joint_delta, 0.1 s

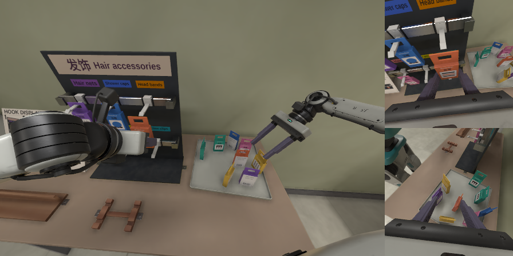R joints 85 82 -93 79 -49 83 86, 419 -416 173, 4 64 -77, 100 -7 -1, 73. L joints 81 32 -71 128 -131 88 67, 489 30 286, 67 -28 -69, -38 -93 0, 57. Torso joints 356. Base. Head -18 38. Camera 152 -27 578, 75 -24 -62, -31 -95 0

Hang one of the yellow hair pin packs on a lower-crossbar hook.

R466490497400554525421500 L501498500499497505505496 B500500500
